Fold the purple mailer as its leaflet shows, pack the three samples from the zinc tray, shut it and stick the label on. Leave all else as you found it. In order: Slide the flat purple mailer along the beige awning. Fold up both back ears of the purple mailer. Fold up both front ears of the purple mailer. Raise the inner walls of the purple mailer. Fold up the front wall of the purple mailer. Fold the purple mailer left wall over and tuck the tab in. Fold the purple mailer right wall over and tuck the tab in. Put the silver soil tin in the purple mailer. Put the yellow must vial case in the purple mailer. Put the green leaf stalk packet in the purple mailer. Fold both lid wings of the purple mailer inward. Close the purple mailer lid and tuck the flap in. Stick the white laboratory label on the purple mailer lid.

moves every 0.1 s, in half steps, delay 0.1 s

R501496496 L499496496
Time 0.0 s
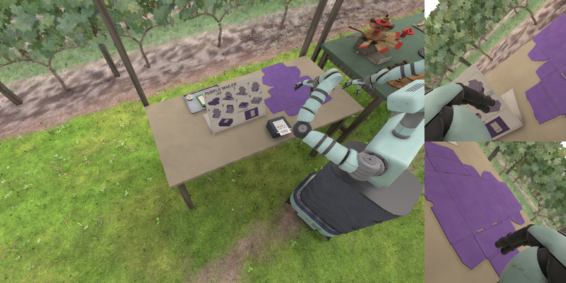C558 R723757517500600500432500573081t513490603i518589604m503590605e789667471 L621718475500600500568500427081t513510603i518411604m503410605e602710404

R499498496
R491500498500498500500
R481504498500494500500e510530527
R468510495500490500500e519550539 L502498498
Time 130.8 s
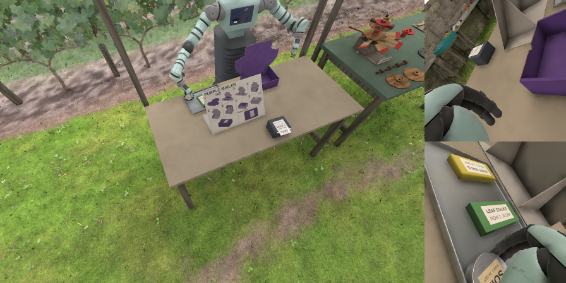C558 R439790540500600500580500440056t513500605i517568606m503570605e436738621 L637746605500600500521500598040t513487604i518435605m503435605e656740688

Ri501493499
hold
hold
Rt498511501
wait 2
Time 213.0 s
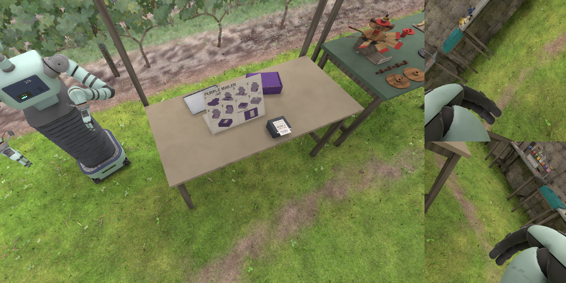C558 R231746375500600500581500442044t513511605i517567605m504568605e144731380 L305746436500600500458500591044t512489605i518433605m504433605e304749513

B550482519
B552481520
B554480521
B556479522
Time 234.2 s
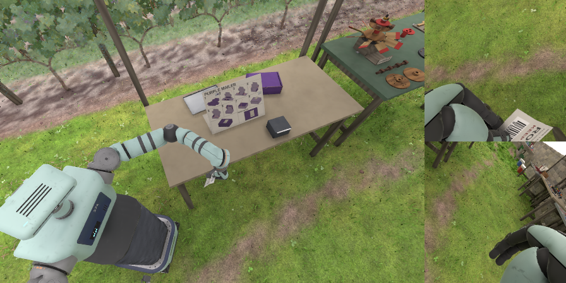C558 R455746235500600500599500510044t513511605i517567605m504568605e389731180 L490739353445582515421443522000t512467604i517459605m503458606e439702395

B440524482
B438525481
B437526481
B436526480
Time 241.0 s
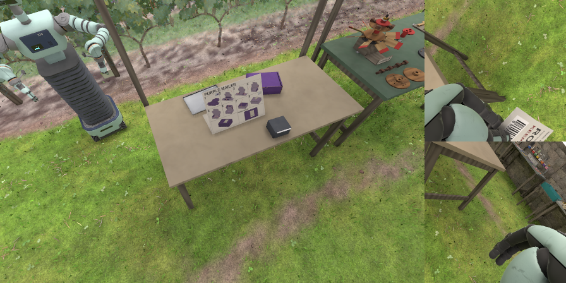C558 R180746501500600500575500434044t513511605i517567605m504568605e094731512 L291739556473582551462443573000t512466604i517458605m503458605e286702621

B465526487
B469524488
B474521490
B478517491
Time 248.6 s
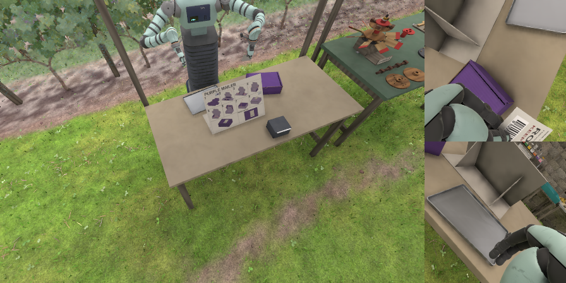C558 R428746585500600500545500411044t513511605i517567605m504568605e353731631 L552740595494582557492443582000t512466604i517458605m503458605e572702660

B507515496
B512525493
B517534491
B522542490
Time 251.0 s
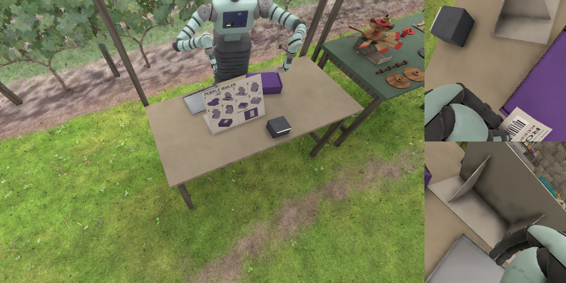C558 R488746565500600500534500406044t513511605i517567605m504568605e419731619 L612740559501582557502443582000t512466604i517458605m503458605e639702621

hold
R528500508495494497500t500503500i500497500m500497500 L491498506
R563506515490488494500t500508500i500492500m500491500 L482500510
R597512524488480492500t500512500i500488500m500488500 L472500514t500485493
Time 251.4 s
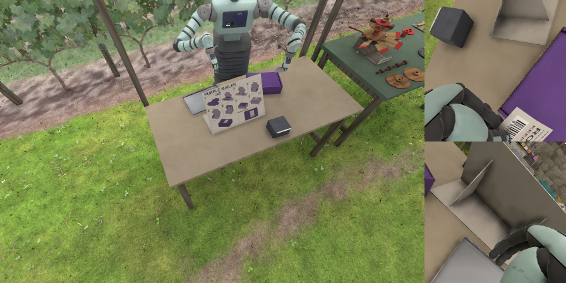C558 R492747566502600498537497407042t513512605i517566605m504567606e420732619 L610740560501582557502443582000t512466604i517458605m503458605e639702621

R623514529483474489500t500512500i500489500m500489500e573554480 L463500516
R632514533481472488500t500502499i500498499m500499499e583560486 L459500517
R632516535481472488500t500507499i500495499m500497499 L459500519
R634516533481472486500t500503500i500498500m500498500 L459500519
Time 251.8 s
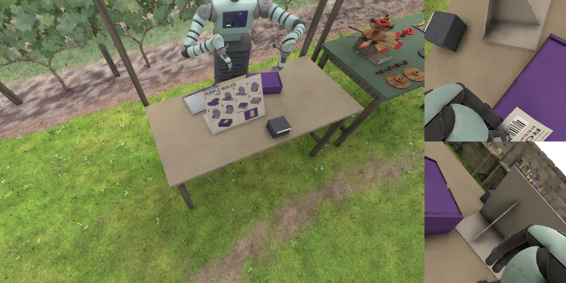C558 R518751572511599487553484417022t513522604i517556605m504557605e434743615 L602740563501582557502443582000t512466604i517458605m503458605e639702621

R634516533481470486500t500503500i500497500m500497500 L459500519
R633518531481468486500t501506498i500495499m500497499 L459500519
R630522525481470486500t499500500i501500500m499500500 L463504518
R619532509488482490500t500504499i500498499m500499499 L473510518
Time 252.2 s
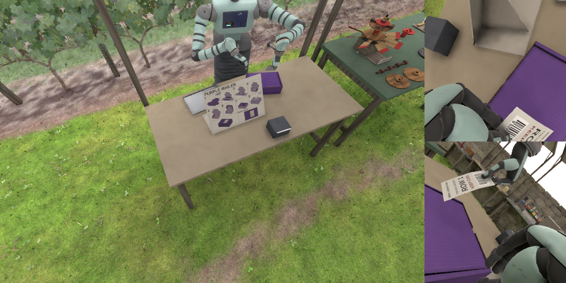C558 R548755578524594478567467434013t513527603i517552604m504554605e453751614 L593741567501582557502443582000t512466604i517458605m503458605e638702620

R601540493495494495500t499497501i500502501m500500501 L485514516
R575536486t500501500i500499500 L494512510
R550528487t501505499i500496500m500498500 L497506507
R525516493t500498501i500501500m499500500
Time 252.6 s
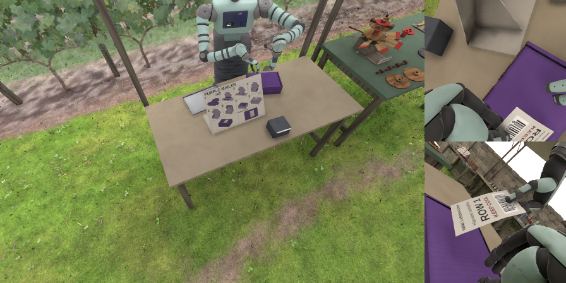C558 R569763577528593475570463439014t513527604i518552605m504554605e469753614 L591745569501582557502443582000t512466604i517458605m503458605e638703620

Rm500501500
Rm500501500
hold
hold
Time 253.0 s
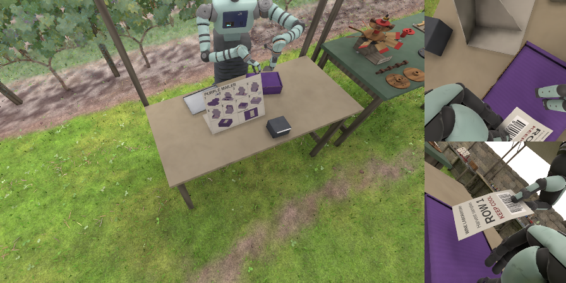C558 R571765576528593475570462439016t513525605i518553605m503554605e472753614 L590745569501582557502443582000t512466604i517458605m503458605e638703620

hold
hold
R496496501
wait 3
L498504502500496500500
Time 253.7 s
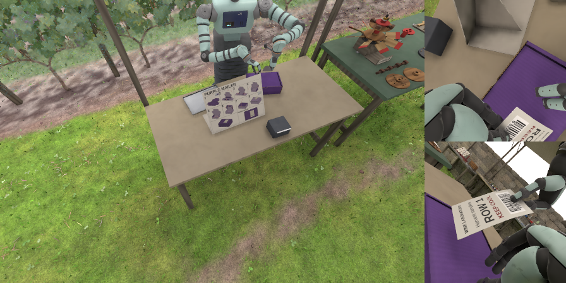C558 R570764576528593475570462439016t513525605i518553605m503554605e471753614 L590745569501582557502443582000t512466604i517458605m503458605e638703620

L497510503500490500500
L497512503500486498500
L497514503500486498500
L497520503500490500500
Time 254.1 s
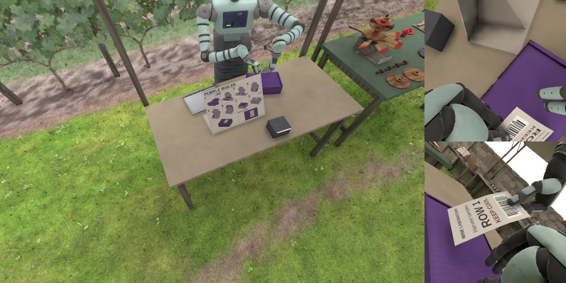C558 R571765576528593475570462439016t513525605i518553605m503554605e471753614 L590747569498582557497443582000t512466604i517458605m503458605e638704621

L498522498
L498520492504500499500
L497520486508500500500
L499524476511500502500e469524478
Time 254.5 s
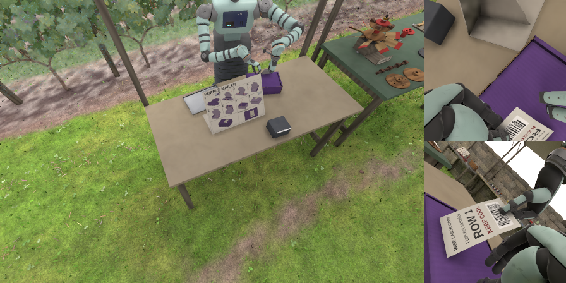C558 R571764576528593475570462439016t513525605i518553605m503554605e471753614 L590752568495581558493441581000t512466604i517458605m503458605e637707620

R500498502 L500532469513500501500
R513498503500498500500 L500538471515500501500
R528498508 L500540473514500499500
R549502510500498500500e544488495 L502538479510500500500
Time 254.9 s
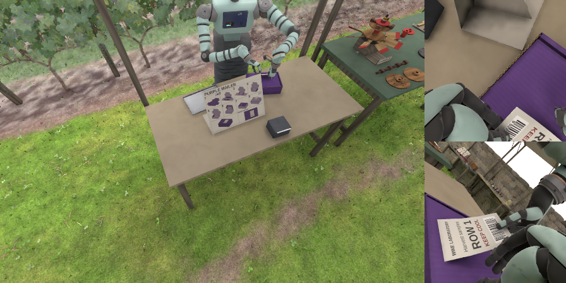C558 R572765576528593475570462439016t513525605i518553605m503554605e473753614 L590759562494574567494433574000t512466604i517458605m503458605e629711615

R567506508e560484495 L499534486
R569508508e564484501 L500526492502500500500
R561510507e556486502 L499518496
R542512505e537486500 L498508498t501486494i500507497m501506497
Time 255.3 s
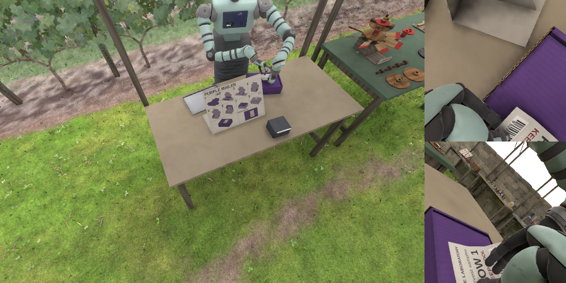C558 R585767577528593476571463440016t513525605i518553605m503554605e484750614 L591767558493570571494429570000t512466604i517458605m503458605e623715612

R521514504e517488494
R507512503e504490491
R500508502e498492490
R498506500 L498496502
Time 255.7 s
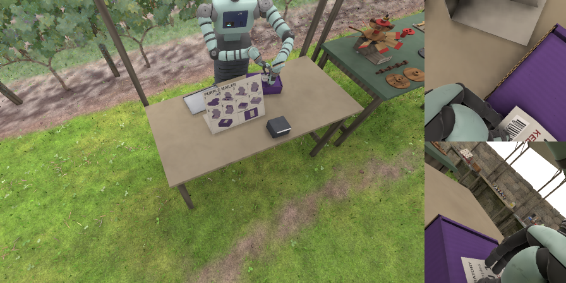C558 R592770578528593476570463440015t512526604i518553605m503554605e489748614 L591769558494570571494429570000t512466604i518458605m503458605e622716611

hold
hold
hold
Rt501497500
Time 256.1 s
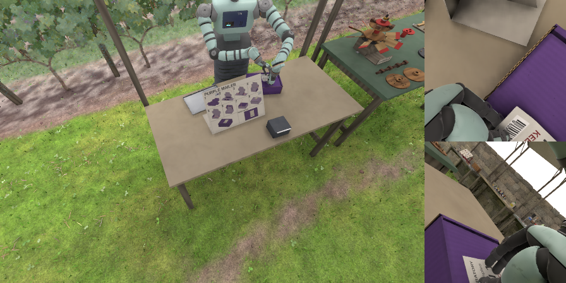C558 R592770578529593476571463440014t512527604i518553605m503554605e489747613 L591769558494570571494429570000t512466604i518458605m503458605e622716611

Rt501496500 Lt500493498i499504499m501503499
Rt501495501 Lt500499500i499500500m500501500
Lt500501500i500499500m500499500
R498502500 Lt500501500i501497500m500498500
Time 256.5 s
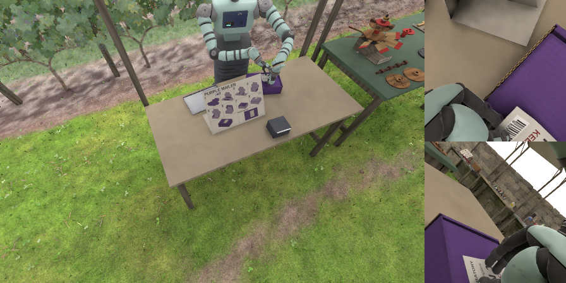C558 R592770578529593476571463440014t513527603i518553605m503554605e489747613 L591769558494570571494429570000t512467604i518458606m503457606e622716611

Rt500495502 Lt500502500i501497500m500498500
Rt500494502 Lt500503500i500496500m500497500
Lt500509500i501488500m500489499
Lt500509500i500485499m500489499
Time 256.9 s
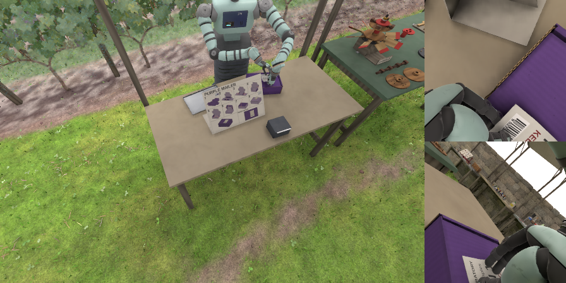C558 R592770578529593476571463440014t513527604i518553605m503554605e489747613 L591769558494570571494429570002t512469604i519455605m503455606e622716611

Rt501493501 Lt501506500i500485499
Li499489499
Rt502491502 Li499494500
Rt502490502 Li499502501
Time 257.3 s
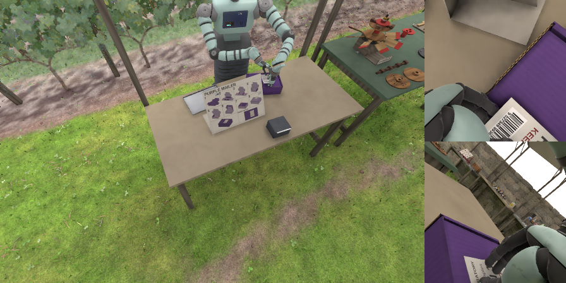C558 R592770578528593476571463440013t512528604i518553605m503554605e489747613 L591769558494570571494429570021t513476604i518440604m503445605e622716611

Li500505501
Rt502489502 Lm501499500
hold
hold
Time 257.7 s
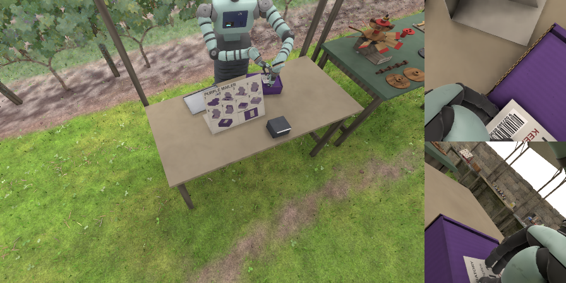C558 R592770578529593476570462440014t512527604i518553605m503554605e489747613 L591769558494570571494429570021t513477604i518443605m503444605e622716611

Rt502488502 L498496500i500501500
L499494494
Rt502487502 L499490486496500499500
L501484475489500498500m500501500
Rt503487502 L511476477476512501500
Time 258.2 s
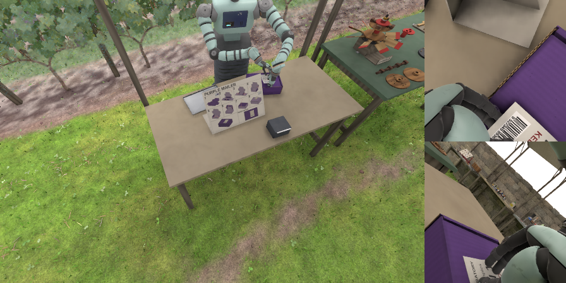C558 R592770578529593476570462440014t512527604i518553605m503554605e489747613 L591768556494571570494430571020t513477604i518444605m504444605e621716611

Rt503486502 L530472487456534503500
L542476507441550509500
Rt502486502 L543486530436558518500
Rt502486502 L543496546436560528500
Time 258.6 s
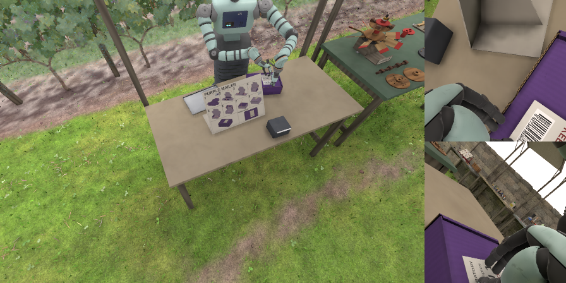C558 R592770578529593476570462440015t513526604i518553605m503554605e489747613 L597764552505589546513454588020t513477604i518445605m504445605e632717619

Rt502486502 L543504556438560534500e579560639
Rt502486502 L544508560442558533500e554560638
Rt502486502 L540510555447552530500e528556619
Rt502486502 L531516538460538523500
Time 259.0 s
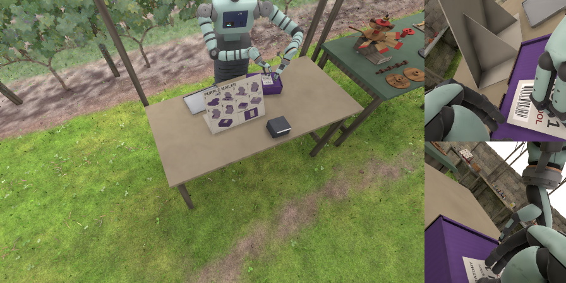C558 R592770578529593476570462440016t513526604i518553605m503554605e489747613 L606765562494600499558504581020t513477604i518445605m504445605e649729648

L514528517
R497506503t502486502 L503532505497504503500
R495506507 L498524500
R497506505 L498514502
